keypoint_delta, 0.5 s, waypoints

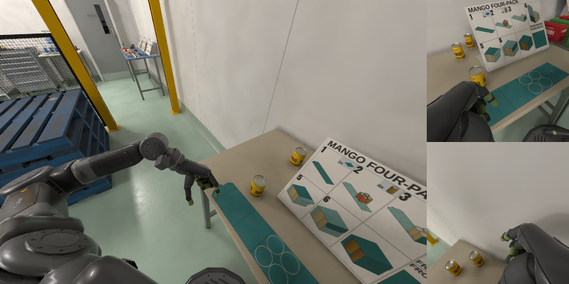R 688 246 153, -66 53 54, 64 0 77, 72, tips 15 -12 123, 15 106 124, 6 43 75, -10 40 66, -21 39 59. L -36 433 233, 16 87 -47, -94 0 -33, 48, tips 15 -4 125, 15 -89 126, 6 -44 75, -10 -40 66, -22 -39 60. Base. Head 23 39. Camera 576, -1 65 76, 100 2 0

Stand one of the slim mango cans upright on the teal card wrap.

R500500500504500503498500496t500500500i500500500m500500500r500499501l500500500 L500500500505500501496500498t500500500i500499500m500500500r499500499l500500500 B502500547
